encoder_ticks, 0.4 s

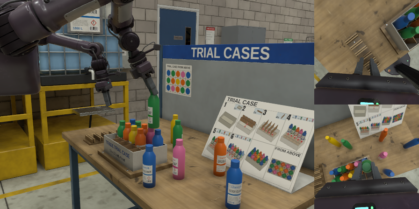R joints 118 22 -112 106 -72 -5 -1, 538 -72 1137, 45 -6 -89, -12 -99 0, 25. L joints 111 71 -123 103 -64 4 -93, 487 357 1018, 17 -12 -98, -57 -82 0, 18. Torso joints 835. Base. Camera 73 -1027 1290, 44 88 -19, 89 -45 1
3396,2302,776,3257,1226,1991,2041,25,3311,2855,648,3219,1324,2095,987,18,835,0,0,2048

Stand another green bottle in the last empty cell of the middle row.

3358,2273,749,3299,1248,1933,2110,20,3310,2854,648,3220,1325,2094,988,18,836,0,0,2048
